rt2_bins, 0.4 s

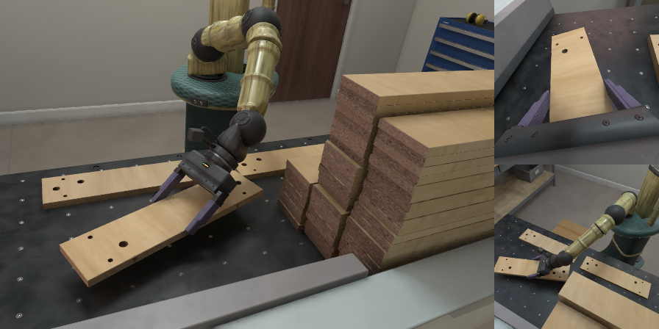R 743 252 924, 72 -35 -60, -42 -91 2, 99. Camera 1278 543 1402, -83 -24 -51, -34 93 10

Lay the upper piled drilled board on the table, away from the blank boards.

0 142 141 114 128 127 83 49
